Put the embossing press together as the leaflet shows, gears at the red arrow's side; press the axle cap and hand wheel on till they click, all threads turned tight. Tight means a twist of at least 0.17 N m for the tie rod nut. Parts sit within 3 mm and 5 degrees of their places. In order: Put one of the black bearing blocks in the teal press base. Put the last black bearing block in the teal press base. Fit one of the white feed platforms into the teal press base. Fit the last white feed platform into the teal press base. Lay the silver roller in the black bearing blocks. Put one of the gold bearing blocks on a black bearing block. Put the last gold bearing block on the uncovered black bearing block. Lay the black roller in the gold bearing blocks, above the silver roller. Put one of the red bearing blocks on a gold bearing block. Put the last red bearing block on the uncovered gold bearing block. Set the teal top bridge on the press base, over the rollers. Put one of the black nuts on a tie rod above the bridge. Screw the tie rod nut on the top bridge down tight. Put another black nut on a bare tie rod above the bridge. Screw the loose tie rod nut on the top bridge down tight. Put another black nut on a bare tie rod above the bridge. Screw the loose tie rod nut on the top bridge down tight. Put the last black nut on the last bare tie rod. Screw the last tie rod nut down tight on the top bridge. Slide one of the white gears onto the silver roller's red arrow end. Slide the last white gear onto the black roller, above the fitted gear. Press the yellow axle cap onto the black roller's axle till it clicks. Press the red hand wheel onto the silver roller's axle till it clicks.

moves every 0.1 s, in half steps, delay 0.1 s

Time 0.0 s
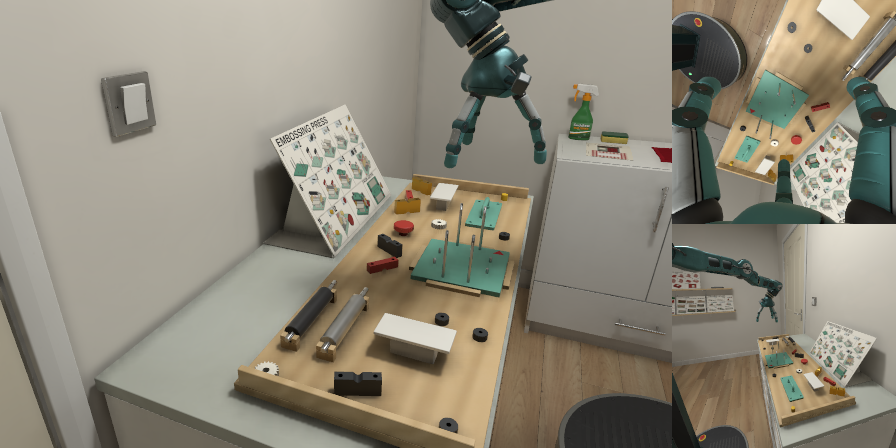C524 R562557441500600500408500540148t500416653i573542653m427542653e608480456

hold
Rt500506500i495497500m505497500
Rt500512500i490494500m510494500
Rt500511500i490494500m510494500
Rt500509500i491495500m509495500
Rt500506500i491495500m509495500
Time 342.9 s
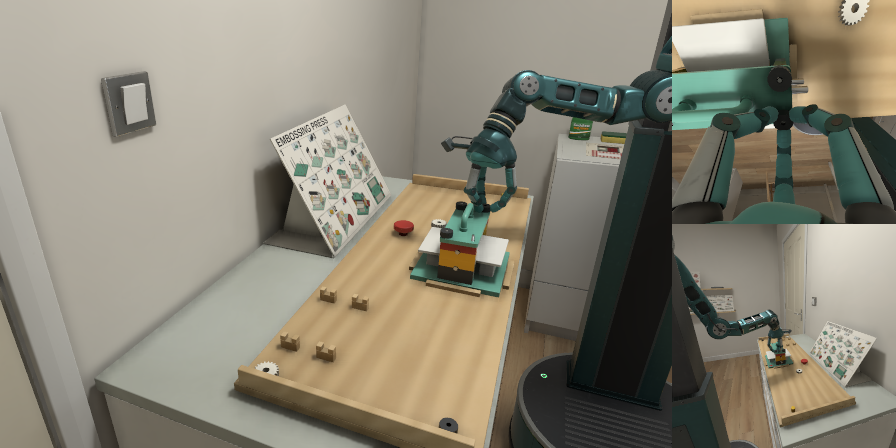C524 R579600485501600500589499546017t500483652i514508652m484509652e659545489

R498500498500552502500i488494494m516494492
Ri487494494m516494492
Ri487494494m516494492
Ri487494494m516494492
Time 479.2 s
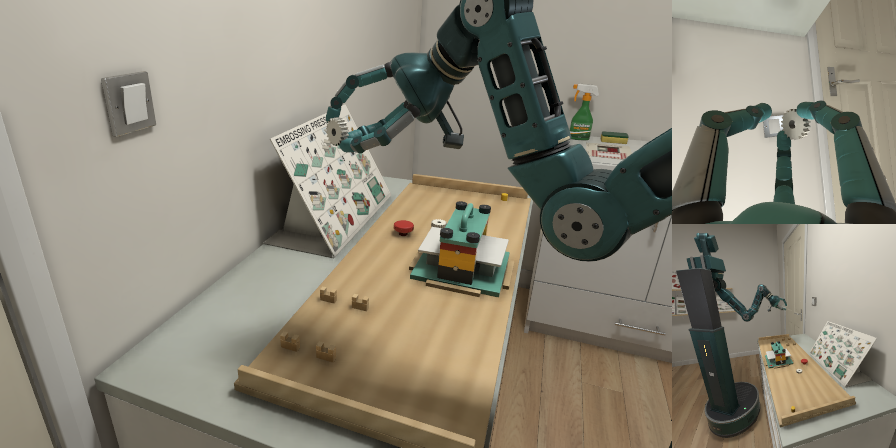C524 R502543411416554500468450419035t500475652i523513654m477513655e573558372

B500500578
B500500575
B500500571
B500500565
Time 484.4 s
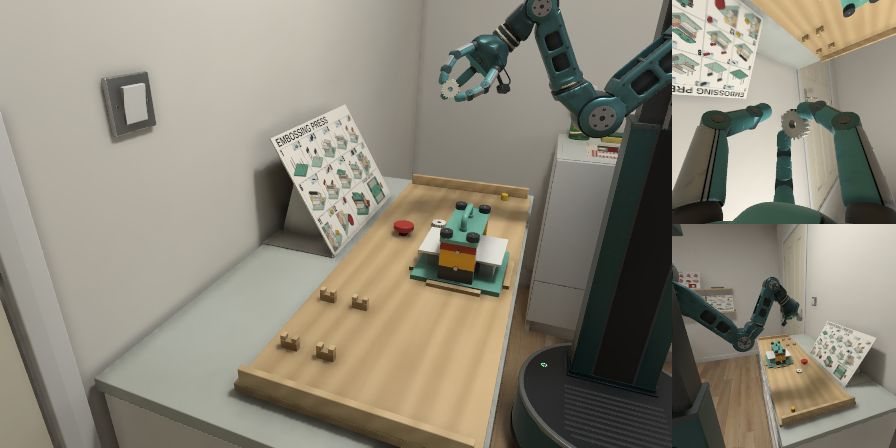C524 R561545508428554457513449415035t500475652i523513654m477513655e643559510

R526594499496502483500
R528602497494502481500
R527602495494502481500
R527602495496502482500
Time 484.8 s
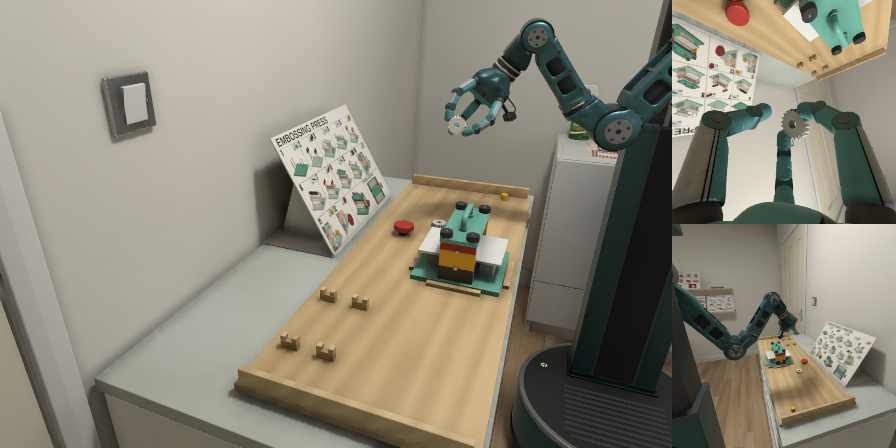C524 R568568508435562455504444417035t500475652i523513654m477513655e655567508

R529602495496500482500
R529600495494500481500
R526600497494502481500
R527602495496502482500
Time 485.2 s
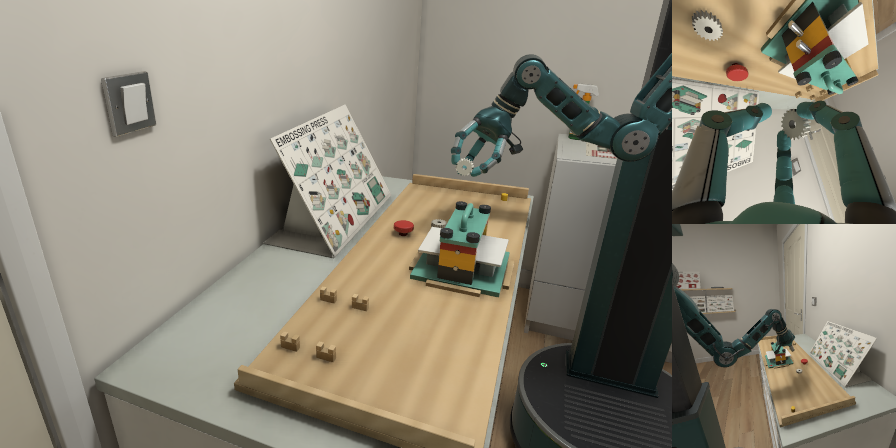C524 R574591506444568453496441420035t500475652i523513654m477513655e663571507

R527602495496502482500
R525594494496502482500
R520584496495502485500
R514564499497500492500
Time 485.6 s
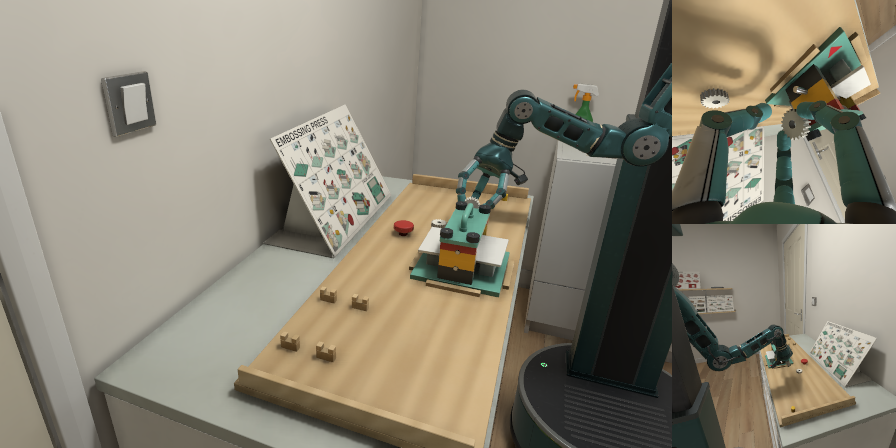C524 R580613505454574451486439422035t500475652i523513654m477513655e667573506

R508542501500500496500
R504520500
hold
hold
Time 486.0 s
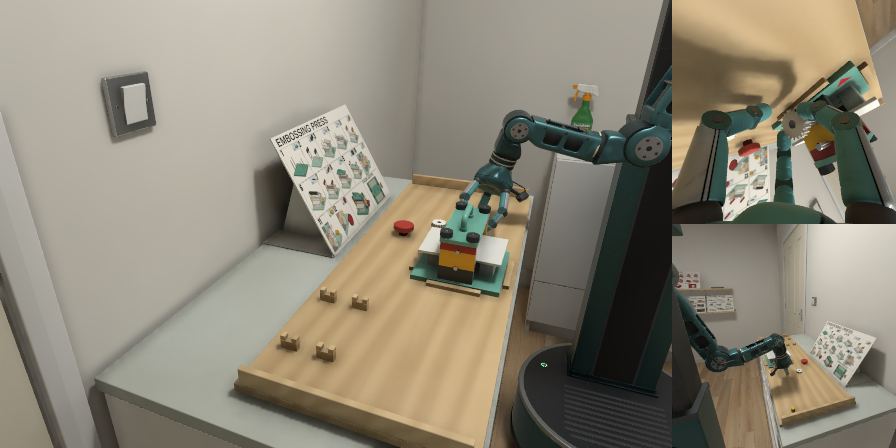C524 R581621505456575450484439422035t500475652i523513654m477513655e668573506

hold
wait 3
R498498502
hold
R500500500
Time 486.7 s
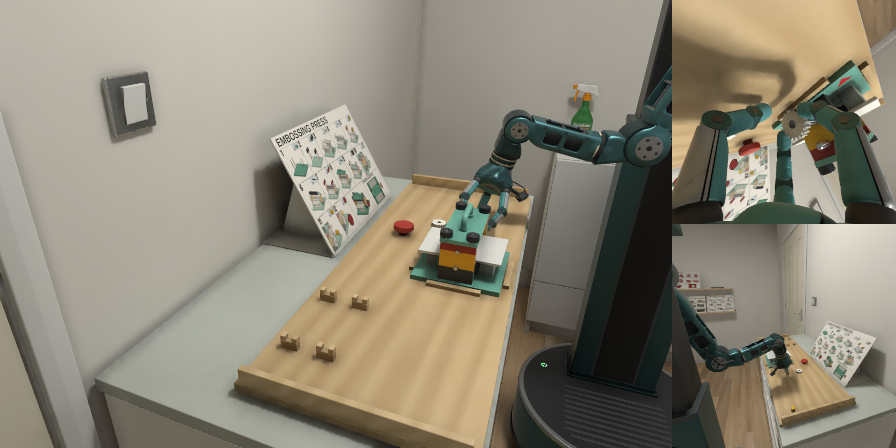C524 R581620505456575450484439422035t500475652i523513654m477513655e668573506

hold
R499500494
R495500485498500498500
R494500481
R494500483
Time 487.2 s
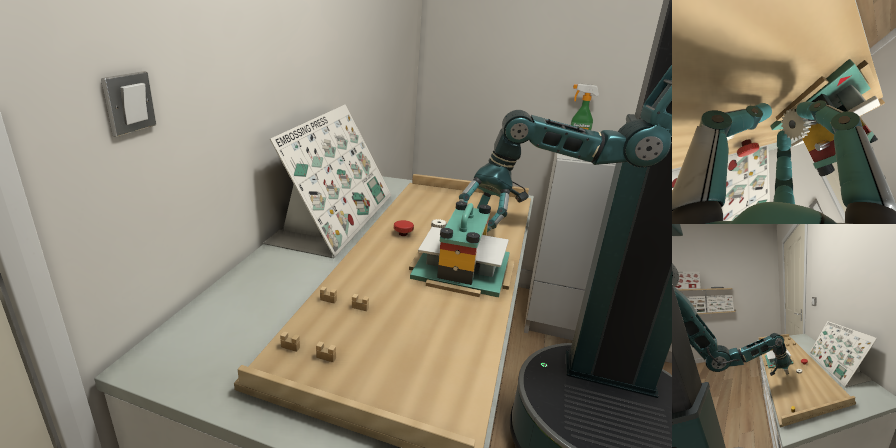C524 R580620503456575450484439423035t500475652i523513654m477513655e667573505

R495500487
R497500490
R497500492
R497498492
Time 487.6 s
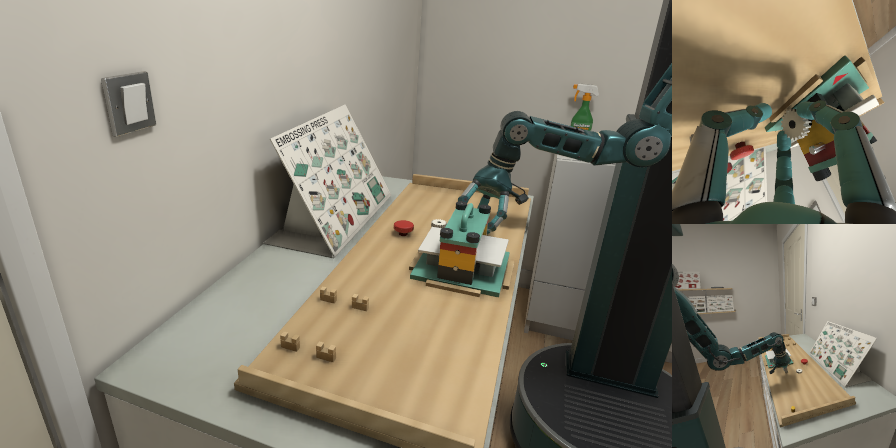C524 R579620500457575450484439423035t500475652i523513654m477513655e666572505

R497498494
R498500498
hold
hold
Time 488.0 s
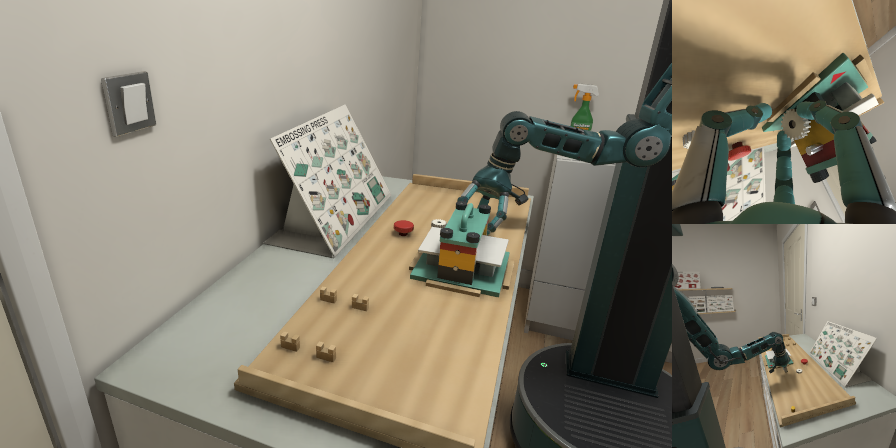C524 R579620499457575450484439423035t500475652i523513654m477513655e666572504

hold
hold
R497500492
R492500483
R490500479
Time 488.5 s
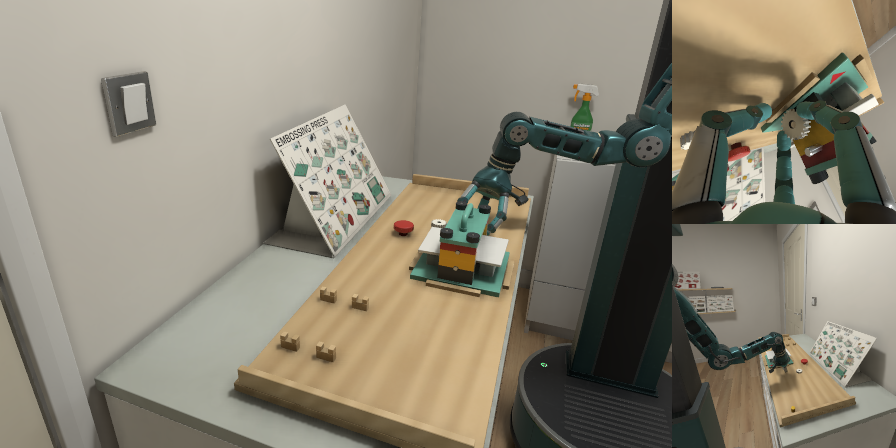C524 R578620498457575450484439423035t500475652i523513654m477513655e666572504

R492500483
R495498487
R497498492
R498500496
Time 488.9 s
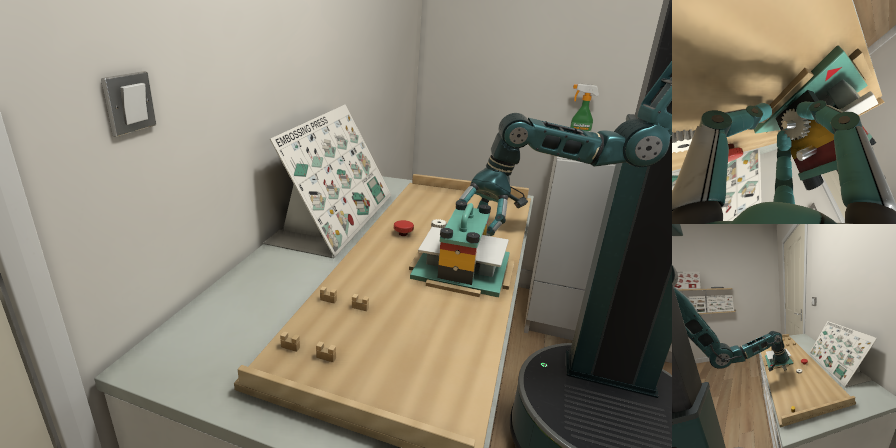C524 R577620495457575450484439423035t500475652i523513654m477513655e664572503

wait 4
R500502498
hold
hold
hold
Ri508504500m492504500
Ri507504499m493504499
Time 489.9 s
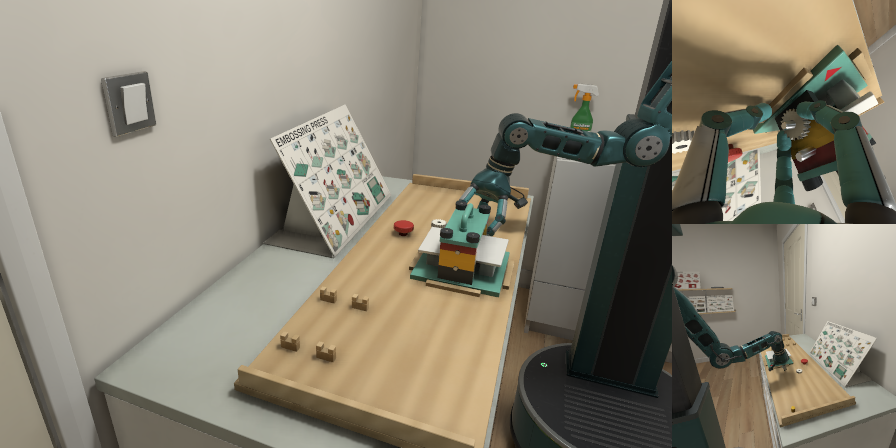C524 R577621495456575450484439423035t500475652i523513654m477513655e664572503

hold
Ri508505500m492505500
Ri510506501m489506501
Ri511506502m488507502
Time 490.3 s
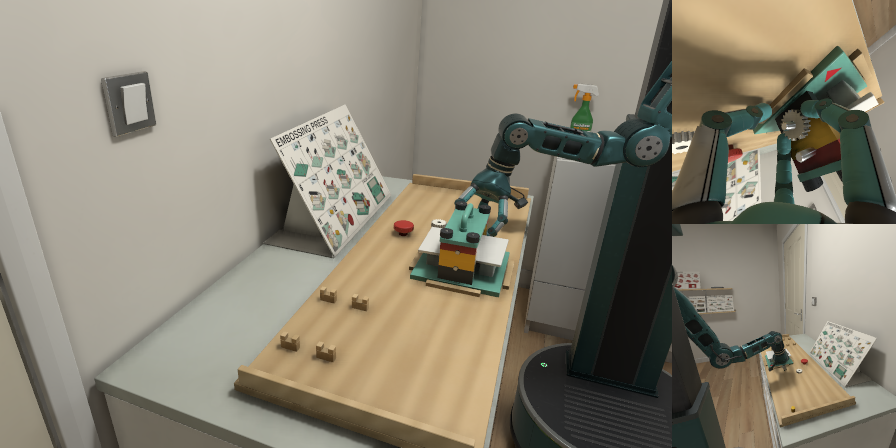C524 R577621495457575450484439423044t500475652i528516653m472516653e665572503

Ri507504502m492505502
Ri502501502m497502502
Ri498499502m502499502
Ri494497502m506497502
